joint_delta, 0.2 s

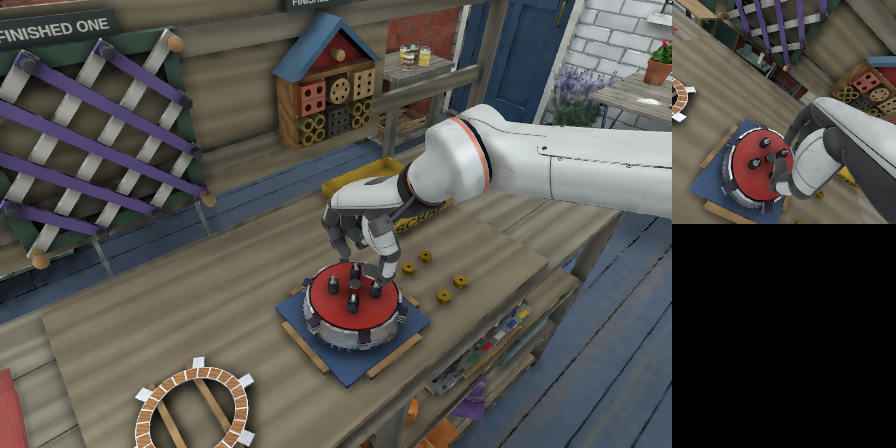R joints -4 -9 116 -14 42 -5, 577 51 143, 0 0 -100, 100 1 0, 18, tips 24 38 155, 24 93 157, 9 62 105, -14 57 94, -30 55 84. Torso joints 403. Base. Camera 238 390 614, 59 -51 -63, -63 -77 3

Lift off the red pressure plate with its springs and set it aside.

R501501507503490502499t500501500i499501500m500500501r500500500l500500500 B500500500
